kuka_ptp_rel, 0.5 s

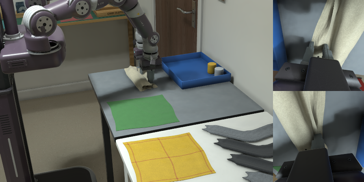R joints -16 77 -7 79 4 32 -78, 524 -51 14, -2 4 -100, 100 0 -2, 0. L joints -11 72 4 74 4 29 -82, 536 87 14, 2 -4 -100, -100 0 -2, 28. Torso joints 772. Base. Camera 70 -1647 766, 21 88 -43, 97 -25 -5

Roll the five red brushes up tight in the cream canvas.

R: PTP_REL {A1 -0.01, A2 -0.04, A3 0.02, A4 0.06, A5 0.00, A6 -0.05, A7 0.00}
L: PTP_REL {A1 -0.06, A2 -0.86, A3 0.54, A4 1.34, A5 0.27, A6 -0.76, A7 -0.17}
L: GRIP(13.9)
